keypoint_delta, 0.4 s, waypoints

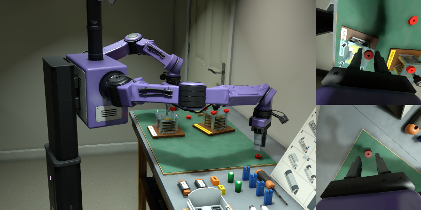R 411 607 1405, 0 100 0, -53 0 -85, 42. L 77 556 1713, 0 100 0, 94 0 35, 36. Base. Camera 673, 0 30 95, 100 -2 0

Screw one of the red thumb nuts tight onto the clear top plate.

R500500500 L501500500456500536542500464 B500500500
